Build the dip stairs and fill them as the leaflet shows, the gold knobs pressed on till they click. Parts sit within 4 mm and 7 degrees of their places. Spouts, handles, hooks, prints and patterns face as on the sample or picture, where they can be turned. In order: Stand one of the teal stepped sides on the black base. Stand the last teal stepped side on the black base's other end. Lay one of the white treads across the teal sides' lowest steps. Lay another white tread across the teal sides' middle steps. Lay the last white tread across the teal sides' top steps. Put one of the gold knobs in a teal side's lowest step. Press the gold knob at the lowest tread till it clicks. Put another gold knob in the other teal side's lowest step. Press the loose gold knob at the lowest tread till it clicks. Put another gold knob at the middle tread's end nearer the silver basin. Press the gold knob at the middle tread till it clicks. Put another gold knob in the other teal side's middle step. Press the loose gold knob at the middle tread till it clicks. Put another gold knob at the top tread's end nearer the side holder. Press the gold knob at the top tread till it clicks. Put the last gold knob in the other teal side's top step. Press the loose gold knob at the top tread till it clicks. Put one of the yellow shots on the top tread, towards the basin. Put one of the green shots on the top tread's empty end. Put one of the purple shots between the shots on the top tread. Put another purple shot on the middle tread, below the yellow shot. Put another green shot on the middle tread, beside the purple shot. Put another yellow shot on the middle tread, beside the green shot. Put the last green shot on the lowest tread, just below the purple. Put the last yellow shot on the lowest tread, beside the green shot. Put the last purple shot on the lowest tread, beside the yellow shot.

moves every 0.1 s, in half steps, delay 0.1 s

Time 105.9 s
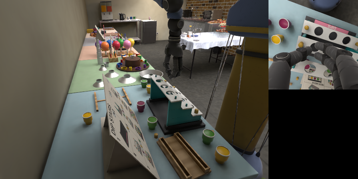C528 R551584446501600499548499412010t500483677i515516678m485516678e501450532

R560520405500464500500t500497500e492516366
R561520408499462502500
R562518406499462502500
R562520406500464500500e515522375
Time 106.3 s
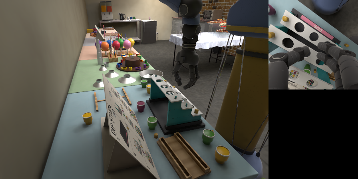C528 R563588426501600500570500429020t500478677i515521678m485521678e499453501

R560520405498464499500e521518383
R559522403498462501500e527520383
R558524405499464502500e530522386
R556532410500466500500e536530396
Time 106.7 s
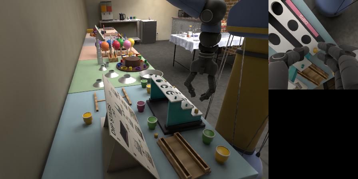C528 R575593405500600500587500450020t500478677i515521678m485521678e504457473

R553548422500468500500e535542410
R543562434498474501500e535548425
R534576450498480501500
R523582465498486499500
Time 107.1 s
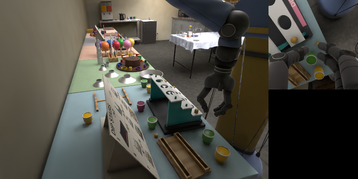C528 R585605389500600501595500469020t500478677i515521678m485521678e512465451

R515582479498492499500
R507562492
R504538499e507528498
R502516501
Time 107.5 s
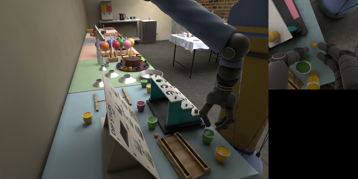C528 R587620385500600501597500475020t500478677i515521678m485521678e517477445

R502504501
hold
hold
hold
hold
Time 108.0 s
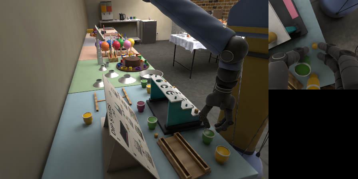C528 R587622385500600500597500474020t500478677i515521678m485521678e517478445

hold
R502498501
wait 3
R504504501500498500500
R504514501
R504524501
